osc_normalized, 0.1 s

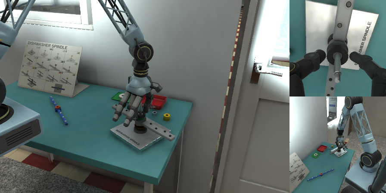R 567 -232 116, 0 0 -100, -100 6 0, 49, tips 0 -37 175, 30 125 157, 0 35 178, -30 125 157. Camera -197 -793 669, 73 52 -45, 58 -81 1

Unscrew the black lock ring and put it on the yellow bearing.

[0.000, 0.000, 0.000, 0.000, 0.000, 0.000, 0.43, 0.000, 0.018, 0.000, 0.000, 0.000, 0.000, 0.000, -0.021, 0.000, 0.000, 0.000, 0.000]
